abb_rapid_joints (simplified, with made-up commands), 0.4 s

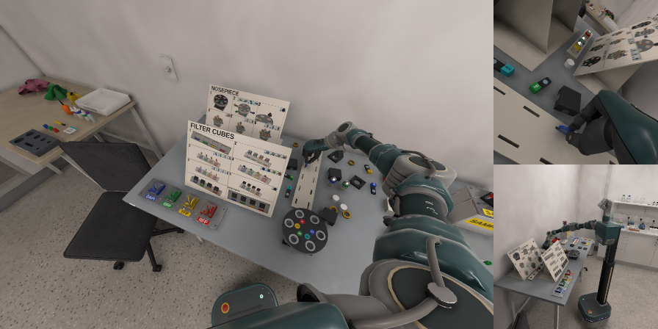R joints 58 56 -76 44 127 -60 -85, 573 -440 45, -1 0 -100, 60 80 -1, 0, tips 15 37 125, 17 51 125, 7 44 65, -10 41 58, -21 40 53. Torso joints 823. Base. Head -14 51. Camera 128 -24 679, 61 -15 -78, -24 -97 0
MoveAbsJ [58.4,56.3,-76.1,44.1,126.8,-59.7,-85.0], v10, fine, tool0;
g_MoveTo 0.0;
Set_thumb [15.3,36.6,124.7];
Set_index [16.8,50.8,125.3];
Set_middle [6.5,44.1,65.3];
Set_ring [-9.6,40.7,58.1];
Set_little [-21.3,40.1,53.0];
Set_torso [823.2];
Set_base [0.0,0.0,0.0];
Set_head [-14.0,51.0];

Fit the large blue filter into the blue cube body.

MoveAbsJ [63.7,66.7,-75.3,61.2,121.5,-61.6,-73.0], v200, fine, tool0;
Set_thumb [16.2,46.6,121.7];
Set_index [17.6,46.1,123.4];
Set_middle [6.6,45.1,62.8];
Set_ring [-10.6,42.0,56.2];
Set_little [-21.2,40.9,51.7];
